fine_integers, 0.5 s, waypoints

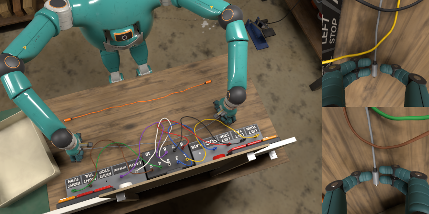R 578 -328 -2, -2 -1 -100, 96 -28 -2, 12, tips 0 -15 127, 12 15 129, -12 15 129. L 618 340 6, 0 -1 -100, -95 -30 0, 17, tips 0 17 129, 12 -16 131, -12 -17 130. Base. Camera 884 -59 1110, -33 12 -94, 30 95 1
57782,-32779,-206,-25057,-18870,310,1246,0,-1453,12729,1151,1511,12884,-1151,1495,12914,61750,33955,598,25314,-18495,139,1660,0,1730,12936,1151,-1618,13055,-1152,-1663,13041,0,0,0

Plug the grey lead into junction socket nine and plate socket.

57689,-32801,-853,-25065,-18864,297,0,0,-817,12493,1152,891,12753,-1152,836,12685,61777,33925,66,25305,-18528,164,467,0,1333,12940,1151,-774,13063,-1152,-1151,13053,9,22,1
